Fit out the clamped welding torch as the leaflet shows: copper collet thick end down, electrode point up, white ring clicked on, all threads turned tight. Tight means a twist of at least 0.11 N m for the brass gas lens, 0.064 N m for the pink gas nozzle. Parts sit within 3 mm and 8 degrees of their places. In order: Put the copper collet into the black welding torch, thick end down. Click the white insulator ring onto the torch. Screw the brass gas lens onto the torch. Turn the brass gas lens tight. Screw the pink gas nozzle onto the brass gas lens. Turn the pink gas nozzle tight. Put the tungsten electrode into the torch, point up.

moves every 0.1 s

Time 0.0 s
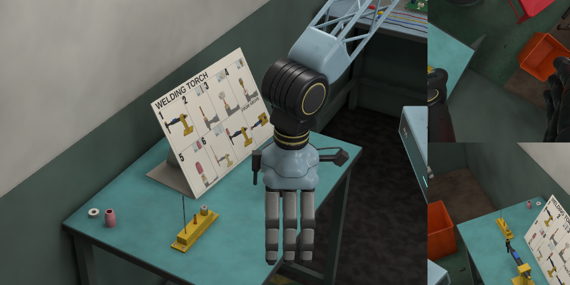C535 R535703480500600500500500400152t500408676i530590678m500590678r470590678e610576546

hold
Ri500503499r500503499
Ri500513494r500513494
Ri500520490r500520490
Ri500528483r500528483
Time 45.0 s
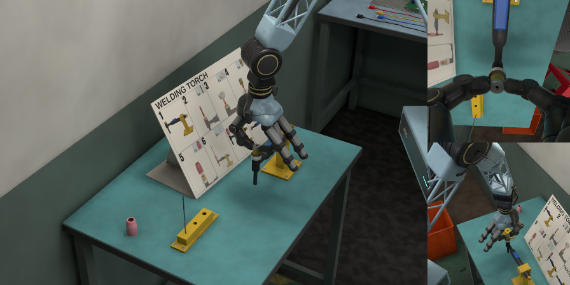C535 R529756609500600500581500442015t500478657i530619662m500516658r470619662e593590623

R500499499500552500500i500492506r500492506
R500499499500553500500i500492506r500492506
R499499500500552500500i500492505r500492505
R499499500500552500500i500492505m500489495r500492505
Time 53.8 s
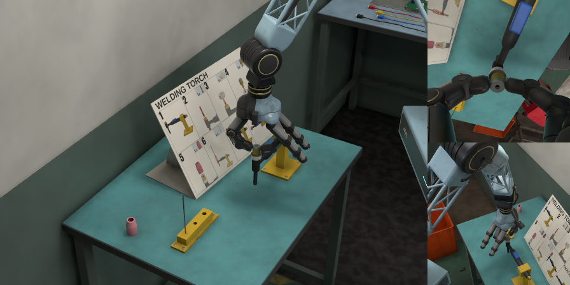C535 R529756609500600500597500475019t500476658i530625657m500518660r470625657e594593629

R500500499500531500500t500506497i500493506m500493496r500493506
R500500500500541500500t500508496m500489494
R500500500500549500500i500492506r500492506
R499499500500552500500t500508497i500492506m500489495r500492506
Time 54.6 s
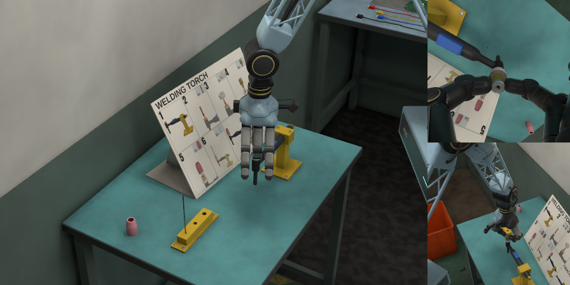C535 R529756609500600499496499400014t500479657i530608670m500517659r470608669e589587611

R499499500500552500500i500492505r500492505
R500500500500552499500i500492504r500492505
R500500500500552499500
R500500500500552500500
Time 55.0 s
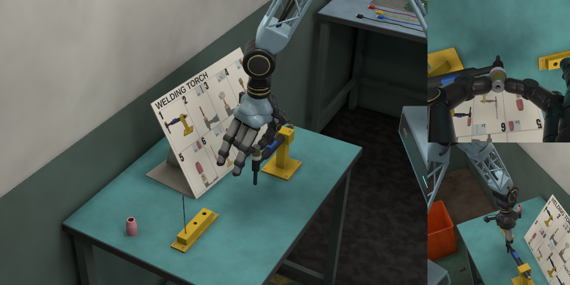C535 R529756609500600499420500441014t500479657i530598675m500517659r470599675e586586601

R500500500500552500500i500496502r500499500
R500500501500552500500
R500500501500552500500
R500500501500552500500r500498500
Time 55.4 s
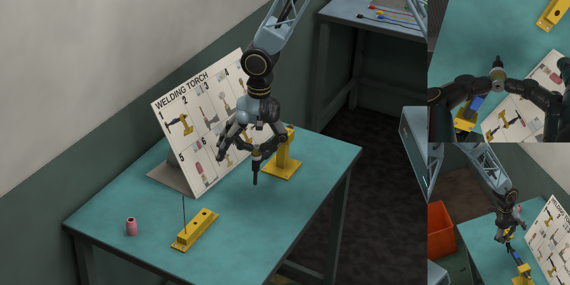C535 R529756609499600500401499516014t500479657i530595676m500517659r470598675e583586592

R500500501500552499500
R501500500500552499500r500497501
R501500500500552500500
R501500500500552500500e493503474
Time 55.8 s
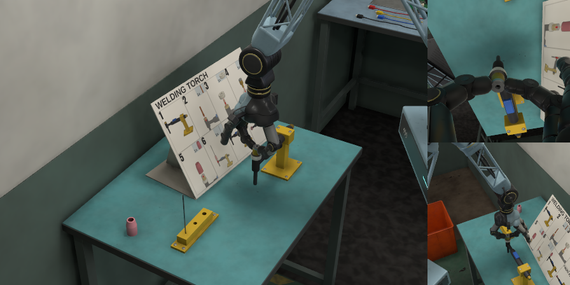C535 R529756609500600500442500582014t500479657i530595677m500516659r470595676e581587583

R501500500500552500500
R501500500500552500500
R501500500500552500500
R501500500500552499500
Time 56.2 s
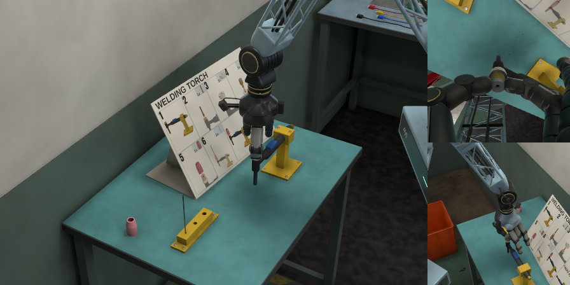C535 R529756609500600500518501598014t500479658i530595677m500516659r470594676e578588572

R501500500500552499500
R501500500500552500500
R501500499501552500500
R501500499501551500500
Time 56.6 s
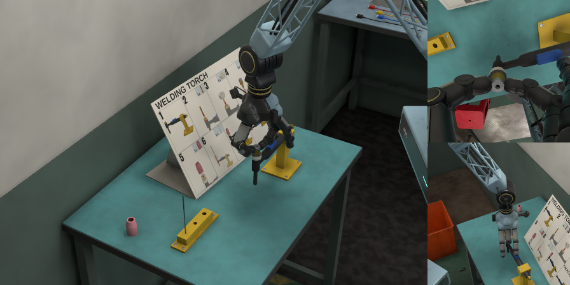C535 R529756609500600500583500556014t500479658i530595677m500516659r470594676e574592561

R501500499500550500500
R501500499500549500500
R500501499500548500500
R500501499500543500500
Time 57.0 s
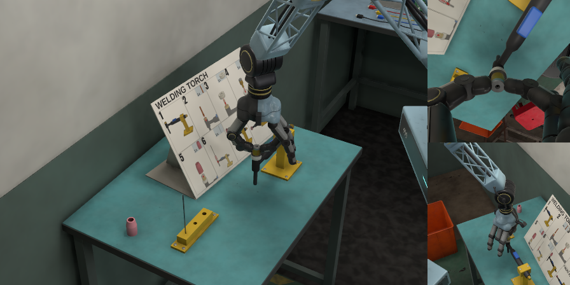C535 R529756609500600500599500486014t500479658i530595677m500516659r470594676e571596550

R500500500500537500500
R500500500500529500500
R500500500500520500500
R500500500500510500500
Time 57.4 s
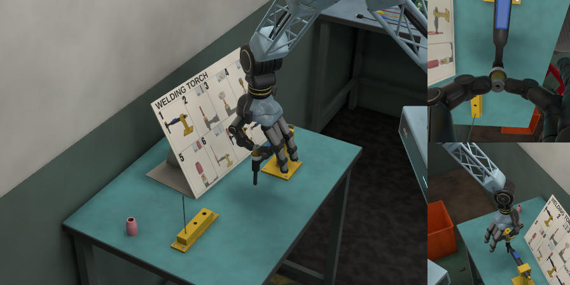C535 R529756609500600500586500449014t500479658i530595677m500516659r470594676e569600544

hold
hold
R501500500t500505497m500492496
R501500500501499500500t500501499m500498499
R501500500501497500500t500499500m500501500
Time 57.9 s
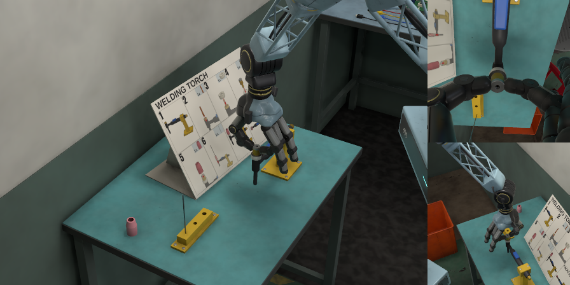C535 R529756609500600500586500449016t500478658i530595677m500517660r470594676e569600543

R501500500500495500500
R501500500500491500500m500501500
R500500500500486500500t500499500m500501500
R500500500500477500500t500496500m500504500
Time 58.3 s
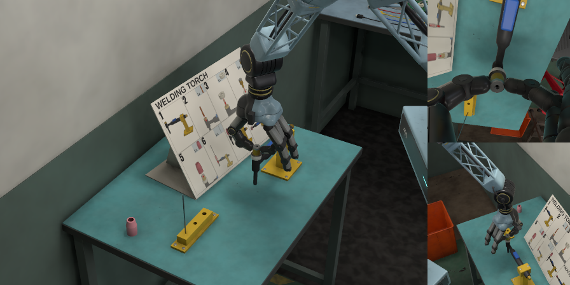C535 R529756609500600500594500465019t500476658i530595677m500518660r470594676e570599545

R500500500500467500500t500495500i500512493m500507500r500513494
R501500501500459500500t500495500i500517491m500506500r500517491
R500500501500453500500t500499500i500520487m500503500r500517490
R500500501500451500500t500501500i500516489r500516489
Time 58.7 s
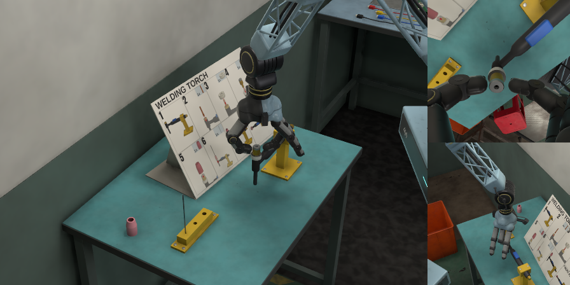C535 R529756609500600500596500529029t500472658i530612667m500524660r470611667e572594554

R499499500500451500500i500513490r500514489
R500499500500450500500r500511492
R500499501500448500500i500506495
R500500501500448500500
